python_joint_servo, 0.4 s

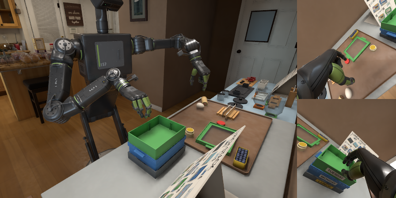R joints 36 23 -56 127 -5 -87 51, 466 -30 171, 41 5 -91, 89 18 41, 16, tips 15 31 124, 24 62 125, 6 63 125, -10 40 66, -21 39 60. L joints 104 80 -102 119 71 -65 42, 445 350 218, -8 0 -100, -100 1 8, 45, tips 15 -6 125, 15 -88 126, 7 -44 74, -9 -40 66, -21 -39 59. Torso joints 449. Base. Camera 966 -382 512, -73 55 -40, 60 80 0
right.servo_j([0.622, 0.395, -0.980, 2.214, -0.081, -1.520, 0.894])
right.gripper.move(0.016)
right.move_thumb(0.015, 0.031, 0.124)
right.move_index(0.024, 0.062, 0.125)
right.move_middle(0.006, 0.063, 0.125)
right.move_ring(-0.010, 0.040, 0.066)
right.move_little(-0.021, 0.039, 0.060)
left.servo_j([1.807, 1.402, -1.781, 2.069, 1.245, -1.129, 0.734])
left.gripper.move(0.045)
left.move_thumb(0.015, -0.006, 0.125)
left.move_index(0.015, -0.088, 0.126)
left.move_middle(0.007, -0.044, 0.074)
left.move_ring(-0.009, -0.040, 0.066)
left.move_little(-0.021, -0.039, 0.059)
torso.move(0.449)
base.move(0.000, 0.000, 0.000)

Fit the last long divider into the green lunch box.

right.servo_j([0.634, 0.388, -0.972, 2.220, -0.068, -1.538, 0.885])
right.move_index(0.023, 0.063, 0.125)
right.move_middle(0.006, 0.062, 0.125)
right.move_little(-0.021, 0.039, 0.059)
left.servo_j([1.807, 1.402, -1.781, 2.070, 1.245, -1.130, 0.735])
left.gripper.move(0.047)
left.move_thumb(0.015, -0.004, 0.125)
left.move_index(0.016, -0.091, 0.126)
left.move_middle(0.006, -0.044, 0.080)
left.move_ring(-0.010, -0.040, 0.066)
left.move_little(-0.021, -0.039, 0.060)
